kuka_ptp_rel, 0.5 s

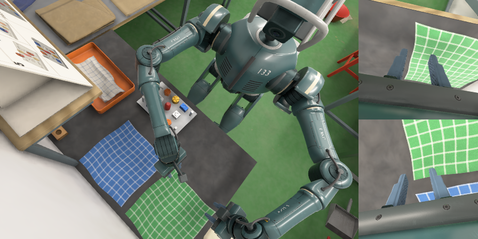R joints 93 12 -94 68 -76 71 -29, 555 27 61, 4 33 -94, 99 -15 -1, 40. L joints 101 37 -109 62 -57 78 -78, 580 232 63, -4 -34 -94, 99 -13 1, 40. Torso joints 254. Base. Camera 672 -6 800, -37 -10 -92, -60 78 16

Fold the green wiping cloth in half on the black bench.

R: PTP_REL {A1 -0.19, A2 -0.65, A3 0.00, A4 -1.01, A5 0.01, A6 0.02, A7 -0.37}
L: PTP_REL {A1 -0.28, A2 -0.06, A3 0.06, A4 -0.83, A5 0.06, A6 0.23, A7 -0.70}
